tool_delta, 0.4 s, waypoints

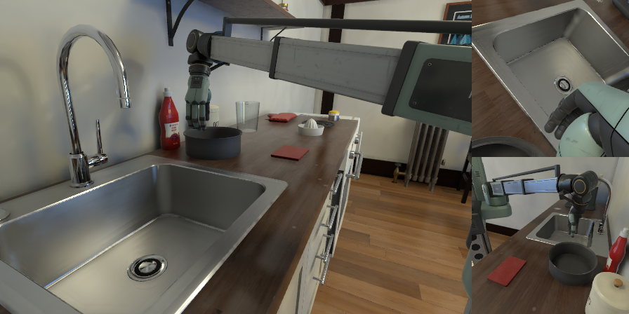R -98 139 813, 5 95 32, -16 32 -93, 44, tips 15 17 124, 21 76 126, 4 77 126, -13 77 122. Camera 1178, 0 30 95, 100 -1 0

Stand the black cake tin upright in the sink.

R493502518500501504501t500500500i500500500m500500500r500500500
